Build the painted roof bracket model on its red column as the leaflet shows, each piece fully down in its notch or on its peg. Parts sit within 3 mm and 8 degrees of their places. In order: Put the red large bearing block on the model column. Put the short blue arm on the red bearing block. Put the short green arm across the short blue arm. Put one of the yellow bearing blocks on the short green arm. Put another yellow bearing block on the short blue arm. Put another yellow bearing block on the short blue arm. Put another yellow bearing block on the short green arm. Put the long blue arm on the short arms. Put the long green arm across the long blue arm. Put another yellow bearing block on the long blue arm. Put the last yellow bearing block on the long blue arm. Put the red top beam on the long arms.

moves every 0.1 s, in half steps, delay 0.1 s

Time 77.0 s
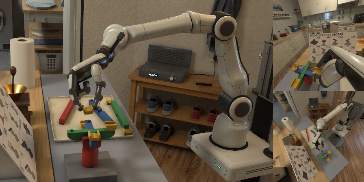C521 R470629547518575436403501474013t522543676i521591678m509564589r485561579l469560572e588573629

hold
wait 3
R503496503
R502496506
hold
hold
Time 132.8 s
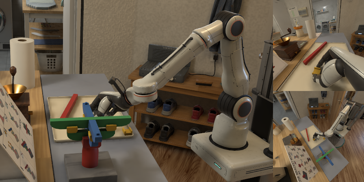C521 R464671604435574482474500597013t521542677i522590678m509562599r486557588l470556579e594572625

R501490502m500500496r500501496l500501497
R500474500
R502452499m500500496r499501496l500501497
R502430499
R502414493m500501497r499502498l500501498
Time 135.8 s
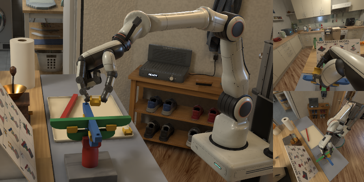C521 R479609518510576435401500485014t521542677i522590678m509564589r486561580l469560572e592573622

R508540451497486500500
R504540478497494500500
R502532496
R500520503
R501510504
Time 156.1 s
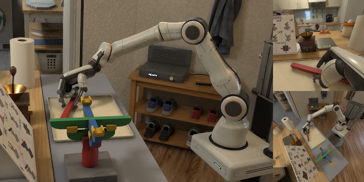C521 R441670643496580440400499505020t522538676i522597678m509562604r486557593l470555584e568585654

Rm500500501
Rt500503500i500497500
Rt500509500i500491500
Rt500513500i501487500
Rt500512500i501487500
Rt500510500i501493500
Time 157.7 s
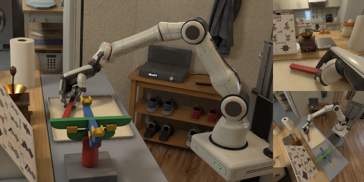C521 R441670643496580440400499505003t521549676i523584678m509562595r486558585l470557577e568585654

R503464500t503521493m500500496r500501496l500501497
R503438500
R503418497m500501497r499501497l500501498
R505404488
R508400475m500502498r499502498l500501499
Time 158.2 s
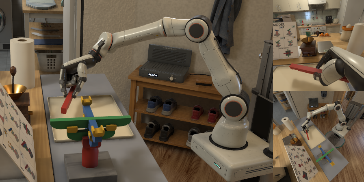C521 R442653642496580440400499506003t521549676i523584678m509563590r486559581l469559573e573581652

R512400458500498500500
R517408446500496500500
R520414435500494500500
R521424429500494500500
R523430422500494500500
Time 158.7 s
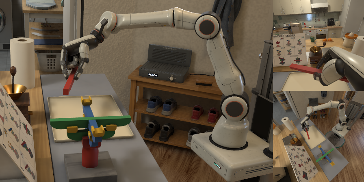C521 R445631629497580441400499503004t521549676i523584678m510564589r485560580l469560572e579577647

R524434418499492498500
R526438414499492498500
R526446411500492500500
R528450407498492501500
R528454407497492500500
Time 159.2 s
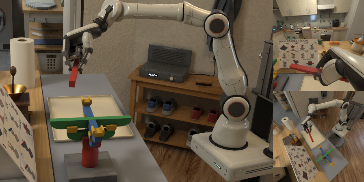C521 R453614603502580441400499496004t521549676i523584678m510564589r485560580l469560572e587573639

R528456407497492500500
R527460406500492500500
R528464404500490500500
R530468403497490500500t504522493
R529470401497492500500
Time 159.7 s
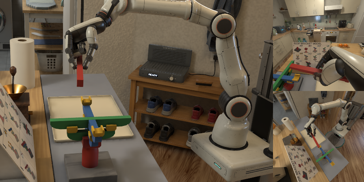C521 R461604577507580440401500488004t521549676i523584678m510564589r485560580l469560572e590572634

R529472401497492500500
R530476403498492501500
R530480400497492500500
R532482399497492500500
R531490402499492498500
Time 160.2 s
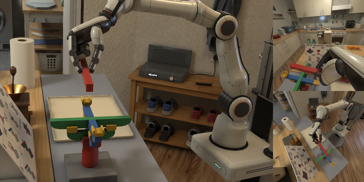C521 R468599550512579440402500481004t522549676i523584678m510564589r485560580l469560572e589573628

R530504403498492501500
R528520410498494501500
R522544434
R516560460
R507556486497500500500
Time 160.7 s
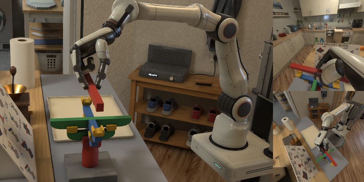C521 R475606529514580441403501477004t522549676i523584678m510564589r485560580l469560572e588574623

R504542499
R501526504
R501512504
hold
R501500502
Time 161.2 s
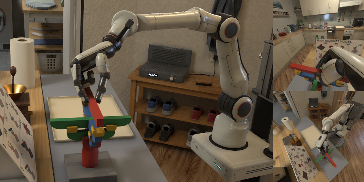C521 R475614528515579440403500477004t522549676i523584678m510564589r485560580l469560572e589573623

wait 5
R502498506
hold
hold
hold
R501504502501500502500
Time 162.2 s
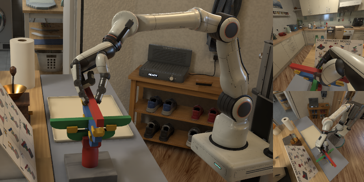C521 R475614528515579440403500477004t522549676i523584678m510564589r485560580l469560572e589573623

R501510502
R501512502501500502500
R501508502
R501506502
R503508503
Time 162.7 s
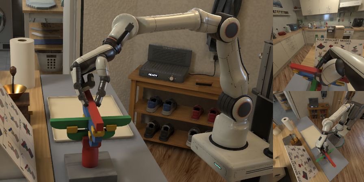C521 R475617528514580441403500477004t522549676i523584678m510564589r485560580l469560572e589573623

R503510503
R501508502t505521493
R501508502
R503508503
R503504503
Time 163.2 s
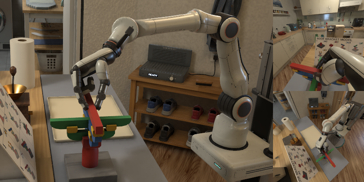C521 R475620528514580441403500477004t523549676i523584678m510564589r485560580l469560572e590573623

hold
hold
R500498503500496500500
R500498503500492500500
R500498503500494500500
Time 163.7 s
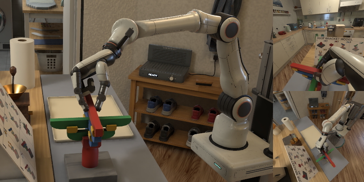C521 R475621528515580442403500475004t523549676i523584678m510564589r485560580l469560572e588574623

hold
hold
R501498502500496500500
R501498502500492500500
Rt502522493
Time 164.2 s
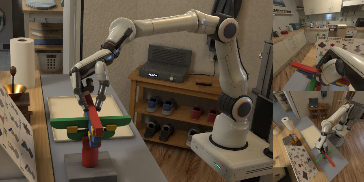C521 R475621528517580443404500472004t524548676i523584678m510564589r485560580l469560572e588574623

hold
hold
hold
R501498502500498500500t501511497i501489497
Rt500499500i500499500
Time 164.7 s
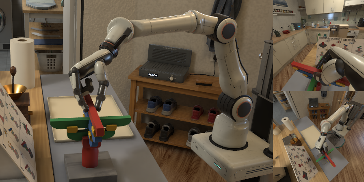C521 R475621528518580443405500469004t524549676i523584678m510564589r485560580l469560572e587574623

Ri500501500
Rt500498500i500501500
Rt500499500i500502500
Rt500498500i500502500
Rt499492500i499509499m500498506r500500504l501497503
